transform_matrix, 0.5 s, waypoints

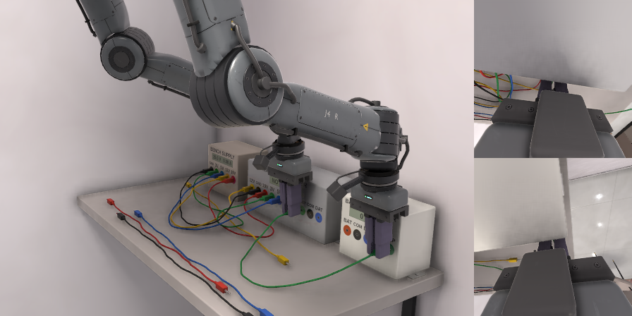R 472 -225 66, 10 1 -100, 6 -100 0, 10. L 455 25 66, 9 1 -100, 6 -100 0, 10. Base. Camera -225 -906 476, 49 84 -25, 87 -50 1
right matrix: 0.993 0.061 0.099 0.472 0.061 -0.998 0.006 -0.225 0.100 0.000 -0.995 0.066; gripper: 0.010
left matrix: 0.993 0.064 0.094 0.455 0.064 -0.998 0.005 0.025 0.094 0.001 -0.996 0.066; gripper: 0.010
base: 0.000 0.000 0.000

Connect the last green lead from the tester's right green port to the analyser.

right matrix: 0.991 0.061 0.120 0.491 0.060 -0.998 0.012 -0.224 0.120 -0.005 -0.993 0.074; gripper: 0.000
left matrix: 0.990 0.078 0.121 0.473 0.079 -0.997 -0.001 0.026 0.120 0.011 -0.993 0.073; gripper: 0.000
